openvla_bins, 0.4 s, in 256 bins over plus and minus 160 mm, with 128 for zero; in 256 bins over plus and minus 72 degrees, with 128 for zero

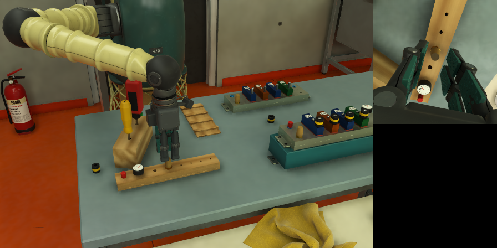R -52 72 1017, 2 85 52, 30 49 -82, 32. Base. Camera 677, -2 -85 -52

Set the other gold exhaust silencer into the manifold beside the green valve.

129 148 139 128 128 128 74 128 128 128
